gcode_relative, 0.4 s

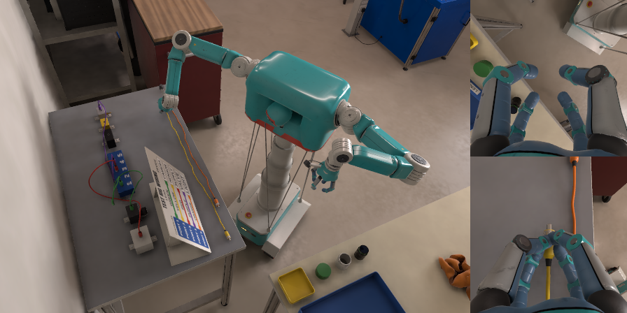R 240 -629 48, -32 -60 -74, -38 79 -48, 4, tips 0 -2 121, 6 0 123, 0 15 122, -15 0 122. L 344 307 271, 6 -11 -99, -29 -95 9, 39, tips 0 26 123, 26 0 123, 0 -26 123, -26 0 123. Base. Camera 1212 445 1419, -53 -32 -78, -58 81 6

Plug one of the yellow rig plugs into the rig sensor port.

T1 G91 G1 X4.3 Y-2.9 Z4.8 A2.0 B-1.0 C-2.7 S0.0
T2 G91 G1 X0.0 Y0.0 Z0.0 A0.0 B0.0 C0.0 S39.1
